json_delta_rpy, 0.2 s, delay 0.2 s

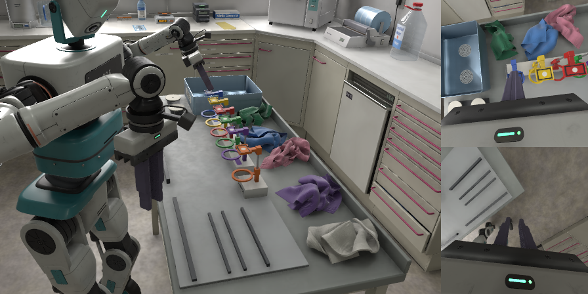R 400 -331 253, 0 0 -100, -31 -95 0, 24. L 318 501 187, 40 20 -89, 45 -89 0, 0. Base. Camera 662 -929 738, -17 85 -49, 98 22 3

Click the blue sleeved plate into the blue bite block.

{"left": {"position": {"x": -6.5, "y": 4.9, "z": 25.8}, "rotation": {"roll": -2.6, "pitch": 5.6, "yaw": -0.5}, "grip": 0.31}}
